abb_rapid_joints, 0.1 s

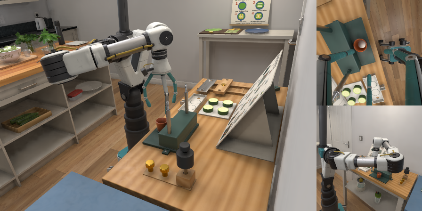R joints 109 57 -88 115 -79 99 93, 436 -196 98, 0 -1 -100, -82 57 -1, 108, tips 0 -60 199, 52 30 199, -53 31 199. Torso joints 271. Base. Camera 1045 -836 539, -63 63 -44, 73 68 -8
MoveAbsJ [109.2,57.2,-88.4,115.2,-78.7,98.7,93.4], vmax, fine, tool0;
g_MoveTo 107.6;
Set_thumb [0.0,-60.0,199.3];
Set_index [51.7,29.7,199.3];
Set_middle [-52.8,30.6,199.4];
Set_torso [271.4];
Set_base [0.0,0.0,0.0];

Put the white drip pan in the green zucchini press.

MoveAbsJ [108.5,50.3,-88.4,118.8,-77.9,96.3,91.2], vmax, fine, tool0;
g_MoveTo 113.3;
Set_thumb [0.0,-63.2,199.0];
Set_index [55.0,31.4,199.2];
Set_middle [-55.6,31.8,199.3];
Set_base [0.0,-0.1,0.0];
